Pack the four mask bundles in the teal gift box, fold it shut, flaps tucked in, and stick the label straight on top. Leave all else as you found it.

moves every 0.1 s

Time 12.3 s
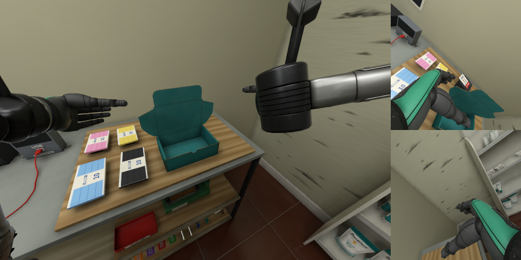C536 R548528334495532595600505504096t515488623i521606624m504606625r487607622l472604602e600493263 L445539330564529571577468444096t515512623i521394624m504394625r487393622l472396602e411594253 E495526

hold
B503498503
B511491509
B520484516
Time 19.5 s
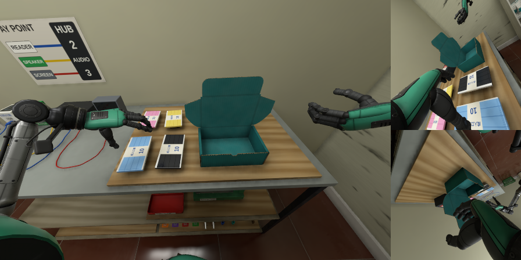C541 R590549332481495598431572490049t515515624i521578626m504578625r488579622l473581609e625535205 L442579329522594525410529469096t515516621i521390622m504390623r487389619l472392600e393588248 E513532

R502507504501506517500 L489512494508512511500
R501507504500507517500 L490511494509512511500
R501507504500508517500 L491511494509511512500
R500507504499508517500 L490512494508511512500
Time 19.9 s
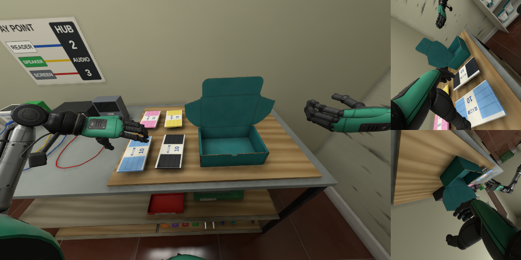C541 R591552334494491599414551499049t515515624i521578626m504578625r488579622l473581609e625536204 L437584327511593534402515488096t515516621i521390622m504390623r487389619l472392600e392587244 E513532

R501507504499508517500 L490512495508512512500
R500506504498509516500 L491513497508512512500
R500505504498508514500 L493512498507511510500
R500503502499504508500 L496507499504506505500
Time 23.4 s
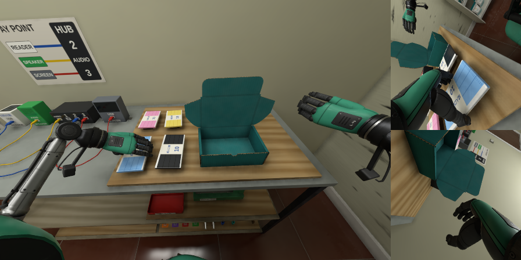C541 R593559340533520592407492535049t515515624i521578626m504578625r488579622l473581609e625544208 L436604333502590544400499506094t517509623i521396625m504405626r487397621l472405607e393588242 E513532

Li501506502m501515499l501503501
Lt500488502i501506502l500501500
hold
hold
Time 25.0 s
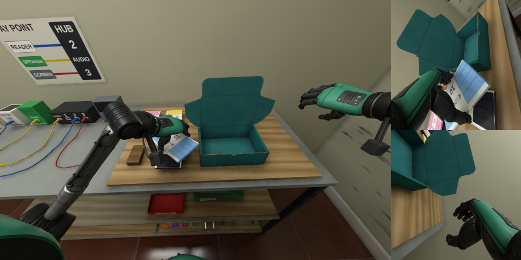C541 R597563343523574564429468563049t515515624i521578626m504578625r488579622l473581609e624549219 L479586331486595528423507437094t520507624i521393624m503403625r487397621l473410608e408591270 E513532

R507501500490500515500 L542491501497482496500i501510503
R507502499490499516500 L541492501497482497500i501508503
R507502498491498517500 L541492501498482497500
R507502498492497517500 L542493503498482497500
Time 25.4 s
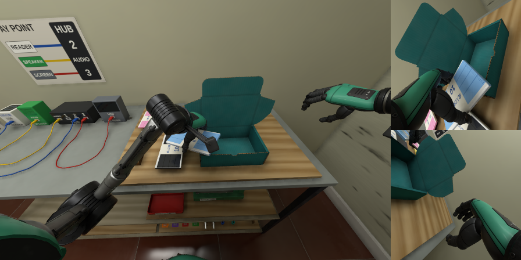C541 R599565343506584553436462567049t515515624i521578626m504578625r488579622l473581609e623551222 L494583331484596521440507420093t520507624i522394624m503403625r487397621l473410608e429592283 E513532

R508503497492497517500 L542494503497482496500
R508504497493497517500 L542494504497482496500e545487517
R507504497494497516500 L540495505498483497500e536479520
R507504497495497515500 L540495506498484497500e521462531
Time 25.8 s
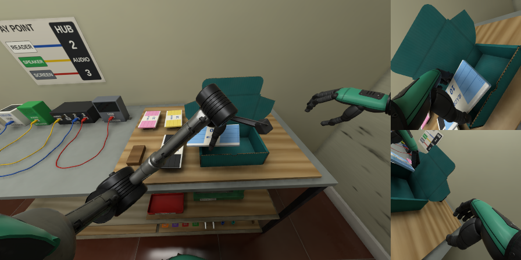C541 R601566341481588544444454569049t515515624i521578626m504578625r488579622l473581609e622554225 L512581332484598512465506407094t520507624i522393624m503403625r487397621l473410608e449586291 E513532

R505502497497498511500 L539498508498483497500e517454533
L537501511498482497500e523459523
R500500500 L526502507498488497500e519477510
L511500502
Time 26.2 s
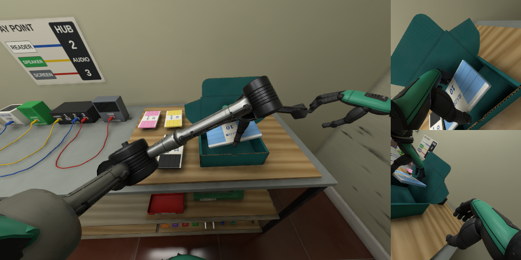C541 R602567340469586540448450569049t515515624i521578626m504578625r488579622l473581609e621555225 L529580336485599505491504401094t520507624i522393624m503403625r487397621l473410608e458570301 E513532

hold
hold
L499516504500501499500e489500502
L500532508500501498500e482499504
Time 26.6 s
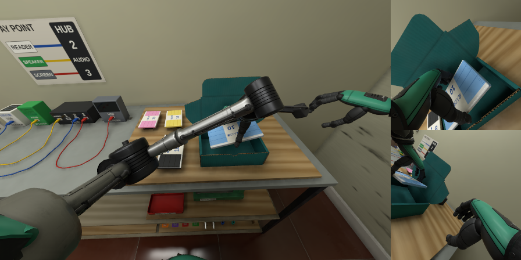C541 R602567340470586540448450569049t515515624i521578626m504578625r488579622l473581609e621555226 L530583337486599505490504401094t520507624i522393624m503403625r487397621l473410608e457570301 E513532

L499540507e482502502
L499539503e488507498
L500535501
L500529500
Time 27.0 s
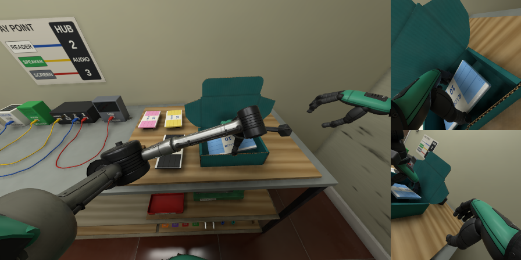C541 R602567340470587540448450569049t515515624i521578626m504578625r488579622l473581609e621555226 L530600338487599505490503401094t520507624i522393624m503403625r487397621l473410608e451572301 E513532

L500523500
L500518500
L500510500
hold
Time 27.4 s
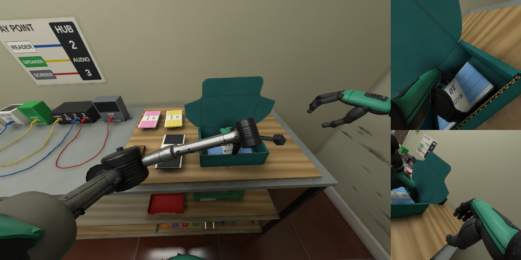C541 R602567340470587540448450569049t515515624i521578626m504578625r488579622l473581609e621555226 L530607339487599505490503401092t519507624i522396625m503403625r487397621l473410608e450575299 E513532

L499503499i499497499
Li498496498
R500500500 Lt499503500i497495498m500492500
Lt498504500i498497499m500489499
Lt498498502i500499500m500486498
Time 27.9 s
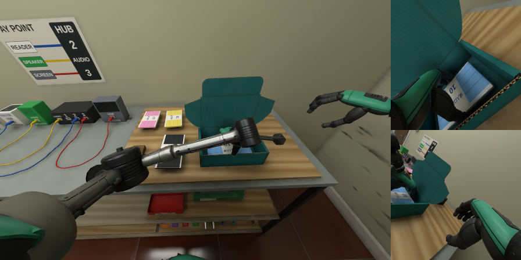C541 R602567340470587540448450569049t515515624i521578626m504578625r488579622l473581609e621555226 L530607339488599504490503401096t519508624i519391623m503397625r487397621l473410608e450575299 E513532

Lt498498501i502502501m500493499
Lt498504498i502503501m500501501
Lt498513494m500506502
Lt498517492m500507501
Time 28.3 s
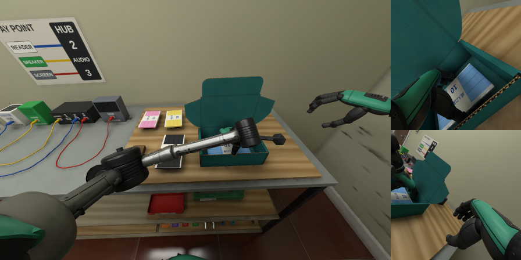C541 R602567340470587540448450569049t515515624i521578626m504578625r488579622l473581609e621555226 L530607338487599504490503400096t517511623i521394624m503394625r487397621l473410608e450575299 E513532

Lt497512495i500501501m500503500
Lt500503499i500502501m500499499
Lt503496502i500501501m500496499
Lt501492503i500499500m500493499
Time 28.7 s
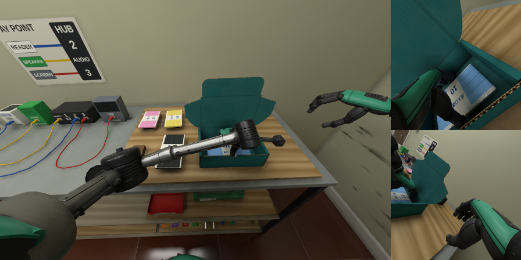C541 R602567340470587540448450569049t515515624i521578626m504578625r488579622l473581609e621555226 L530608338487599505490504401096t516518620i521395624m503398625r487397621l473410608e450576299 E513532

Lt501490504m500492499
Lt501490504m500493499
L500498501m500498500
L500486501m500504500
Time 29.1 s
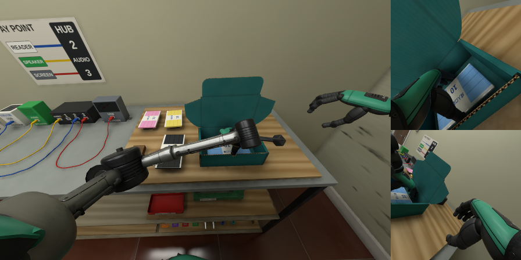C541 R602567340470586540448450569049t515515624i521578626m504578625r488579622l473581609e621555226 L530607338487599504490503401096t516511624i521394624m503390624r487397621l473410608e450575299 E513532

L500472500m500507501
L500464499e503482510
L498464499500502501500m501502501e499475513
L494473497501505501500m501499500e492481510
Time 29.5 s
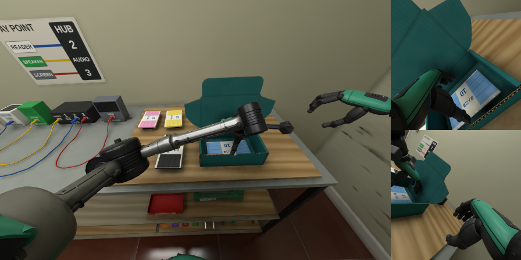C541 R602567340470587540448450569049t515515624i521578626m504578625r488579622l473581609e621555226 L530594338487599505489504401096t517507625i521394624m503396625r487397621l473410608e451568303 E513532

hold
L498498499
L500500500
L500498500
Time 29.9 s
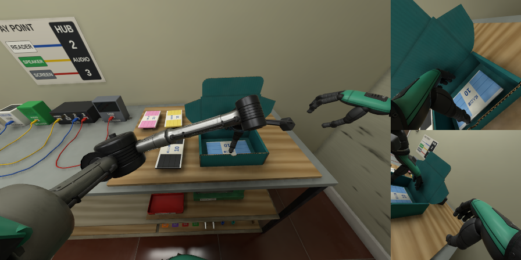C541 R602567340470587540448450569049t515515624i521578626m504578625r488579622l473581609e621555226 L529591338487599506486504401096t517506625i521394624m504395625r487397621l473410608e449566304 E513532

L500494499
L498489498501502500500
L491486496502509501500
L484486493503514503500
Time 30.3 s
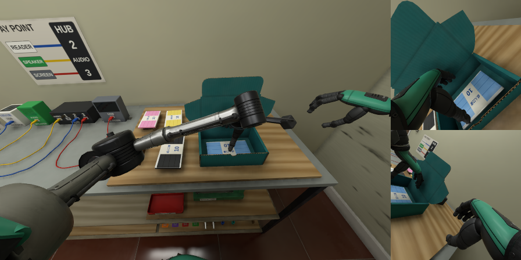C541 R602567340469586540448450569049t515515624i521578626m504578625r488579622l473581609e621555226 L527587337487599508480505402096t517506625i521394624m504395625r487397621l473410608e446565304 E513532

L479490492503517503500
L476494491502517503500
L475497491502517503500
L475499492503517503500
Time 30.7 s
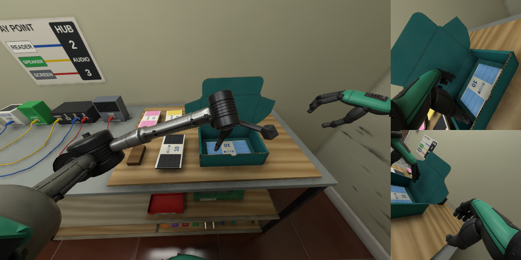C541 R602567340470586540448450569049t515515624i521578626m504578625r488579622l473581609e621555226 L517584334485598516456508411096t517506625i521394624m504395625r487397621l473410608e432565303 E513532

L476500493503517503500
L476500494502517503500
L476500494502517503500e460492487
L476500495503517503500e460490485
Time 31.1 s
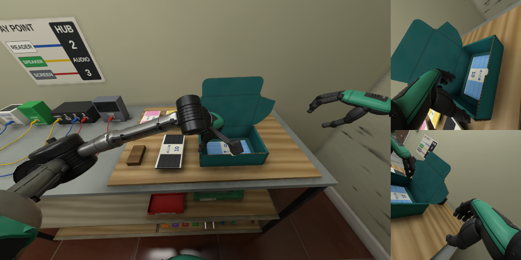C541 R602567340469586540448450569049t515515624i521578626m504578625r488579622l473581609e621555226 L508584331486596523437509423096t517506625i521394624m504395625r487397621l473410608e415563299 E513532

L476500495503517503500
L476501496502517503500
L476501497502517503500
L476501498502517503500
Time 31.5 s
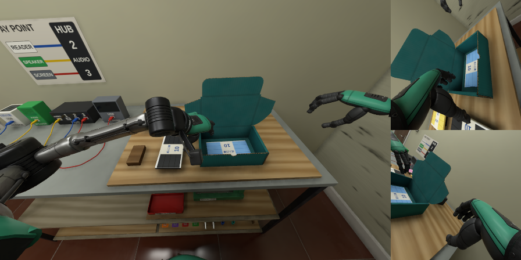C541 R602567340469586540448450569049t515515624i521578626m504578625r488579622l473581609e621555226 L497584330489594531417509445096t517506625i521394624m504395625r487397621l473410608e399559290 E513532

L476502498502517503500
L477502498502517503500
L477502498503517503500
L476503499503517503500
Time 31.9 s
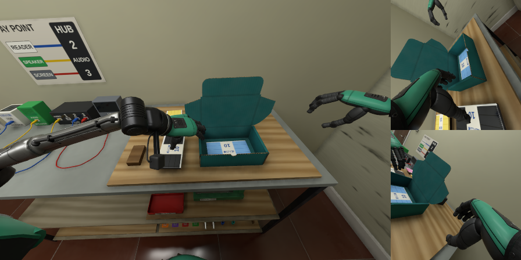C541 R602567340469586540448450569049t515515624i521578626m504578625r488579622l473581609e621555226 L488584329494593536406507466096t517506625i521394624m504395625r487397621l473410608e387552280 E513532

L476504499502517503500
L476504499502517503500
L477505498502517503500
L478507498502517503500
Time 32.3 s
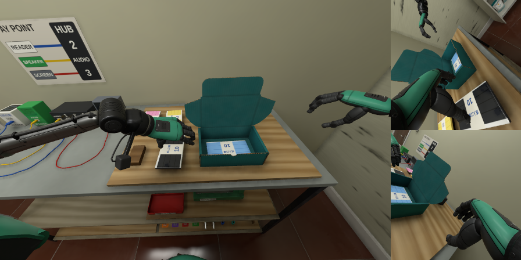C541 R602567340470586540448450569049t515515624i521578626m504578625r488579622l473581609e621555226 L477586329501591542400503494096t517506625i521394624m504395625r487397621l473410608e379544269 E513532

L479510499502517503500
L482510500502515502500
L490506500502509501500
hold
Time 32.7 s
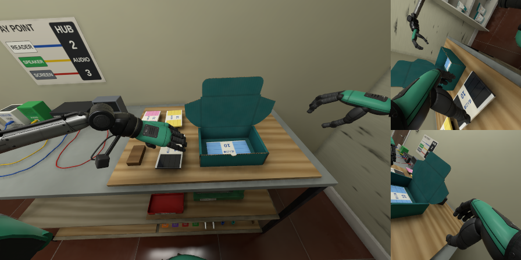C541 R602567340470587540448450569049t515515624i521578626m504578625r488579622l473581609e621555226 L470590328507590544401501513096t517506625i521394624m504395625r487397621l473410608e376540264 E513532

hold
hold
hold
L501509504t498507497i500499499m500497499r500495499l499485494
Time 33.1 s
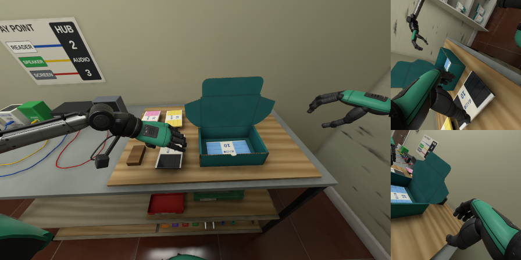C541 R602567340470587540448450569049t515515624i521578626m504578625r488579622l473581609e621555226 L470590328507590544401500514096t517506625i521394624m504395625r487397621l473410608e376540264 E513532

L501518509t498510496i500496498m500495498r500492498l499486494
L501521511
L501519510l500496498
L501516508500500501500l500496498
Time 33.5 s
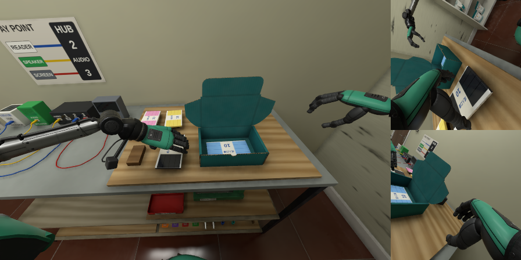C541 R602567340470587540448450569049t515515624i521578626m504578625r488579622l473581609e621555225 L471598332507590544401500514096t515516621i521390622m504390623r487389619l473397603e378544267 E513532

L501514507l500496498
L501513506500500500500l499496497
L501512506l499497498
L500507504
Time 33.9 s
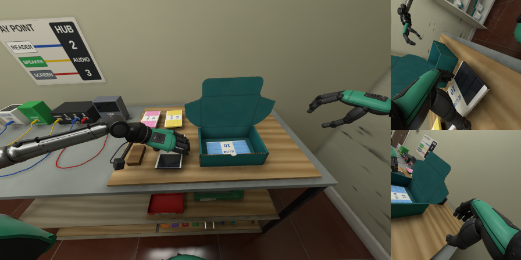C541 R602567340470587540448450569049t515515624i521578626m504578625r488579622l473581609e621555226 L471604335506590543401500515096t515516621i521390622m504390623r487389619l472392599e380548269 E513532

L500502501
Ll500501500
hold
Lt502486503i500506503m500509502r500508502l500504503
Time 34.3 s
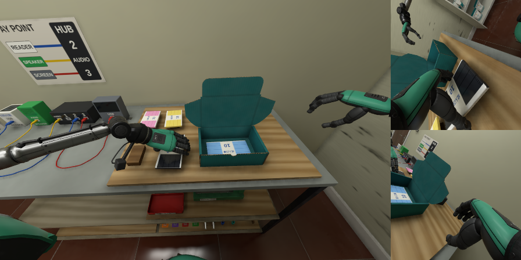C541 R602567340470587540448450569049t515515624i521578626m504578625r488579622l473581609e621555226 L471604336506590544401500514096t515516621i521390622m504390623r487389619l472392600e380548270 E513532

L500500500m500515502l498505504
Lt502487503i500504502m500515502
Lt502490502m500510500l500507504
Lt501491502i500505502m500512500l502508504
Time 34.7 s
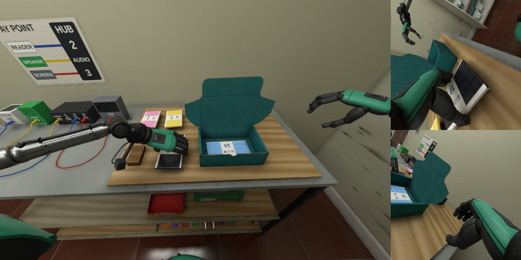C541 R602567340470587540448450569049t515515624i521578626m504578625r488579622l473581609e621555226 L471604336506590544401500514096t517508623i521392623m504403625r487397621l470398604e380548270 E513532

Lt501491502i500507502m500515499l502508504
Lt501490502i500508503
hold
Lt501486503i500506502
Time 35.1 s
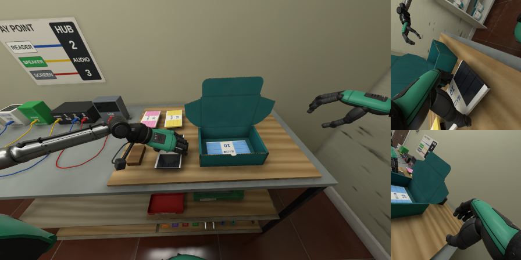C541 R602567340470587540448450569049t515515624i521578626m504578625r488579622l473581609e621555226 L471604336506590544401500514095t517511623i521396625m504406625r487397621l472406608e380548270 E513532

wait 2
Li500497499
Li501495498
L500499500500499500500i501495498
L501491500499493498500
L503482500498486497500i501498499
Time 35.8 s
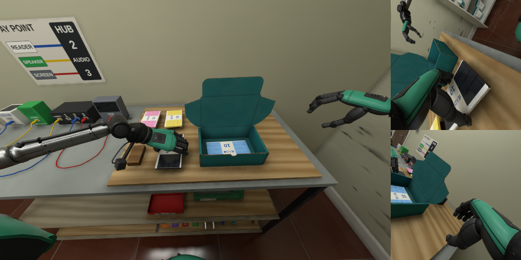C541 R602567340470587540448450569049t515515624i521578626m504578625r488579622l473581609e621555226 L471603336505590543401501510096t519511623i521392623m503406625r487397621l472406608e380547269 E513532

L505477499498483497500t499486503i501500500
L507476497498482497500
L509477496497482497500
L512479495497483497500
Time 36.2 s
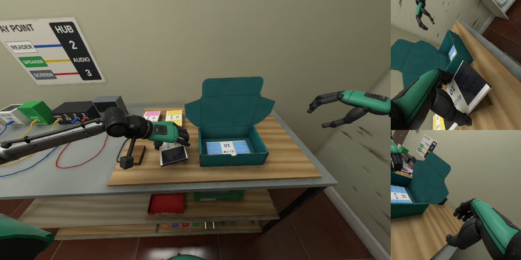C541 R602567340470587540448450569049t515515624i521578626m504578625r488579622l473581609e621555226 L474594335498592540401505484096t519511623i522393624m503406625r487397621l472406608e379546270 E513532

L516481495498483497500
L519483494498482497500e512507518
L522486495497482497500e516511523
L523487496497482497500
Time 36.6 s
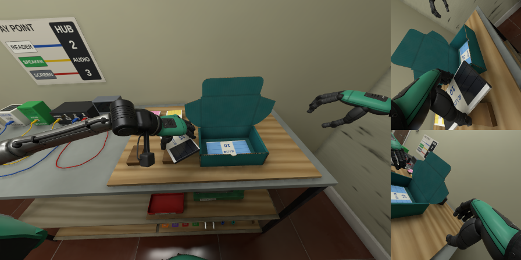C541 R602567340470587540448450569049t515515624i521578626m504578625r488579622l473581609e621555226 L481586332492593535409508459096t519510623i522393624m503406625r487397621l472406608e384549277 E513532

L525489496497482497500
L526490497498482497500
L528492498498483497500
L529493499497483497500
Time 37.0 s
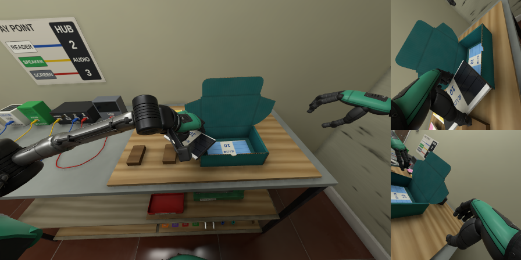C541 R602567340470587540448450569049t515515624i521578626m504578625r488579622l473581609e621555226 L491583331488595529422509438096t519510623i522393624m503406625r487397621l472406608e397557289 E513532

L529494500497483497500
L529494501498482497500
L530496502498482497500
L531497503497483497500
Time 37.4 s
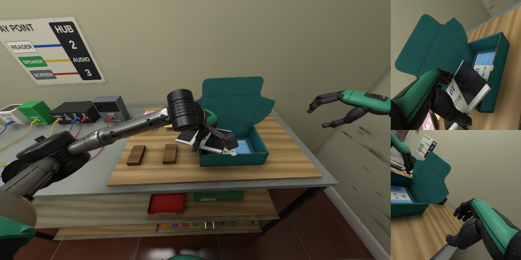C541 R602567340470587540448450569049t515515624i521578626m504578625r488579622l473581609e621555226 L505580331485597521444509418096t519510623i522393624m503406625r487397621l472406608e417562300 E513532

L531497504497483497500
L531497505497483497500e546498513
L531498506497483497500e545496509
L531499507497483498500
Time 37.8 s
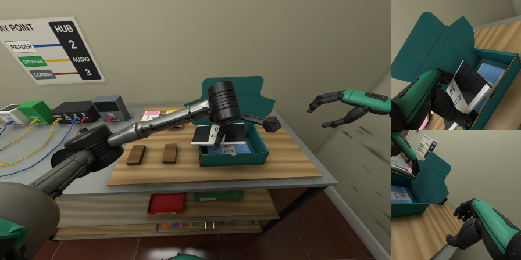C541 R602567340470587540448450569049t515515624i521578626m504578625r488579622l473581609e621555225 L518580333485598512467506406096t519510623i522393624m503406625r487397621l472406608e437562305 E513532

L531500508498483498500
L528503508498484497500e537493502
L517502505499490498500e521492502
hold
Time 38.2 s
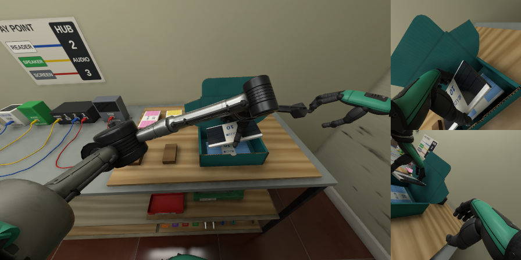C541 R602567340470587540448450569049t515515624i521578626m504578625r488579622l473581609e621555225 L529580336486599505489504401096t519510623i522393624m503406625r487397621l472406608e452559306 E513532

L500499500
hold
L500502500
L500515505
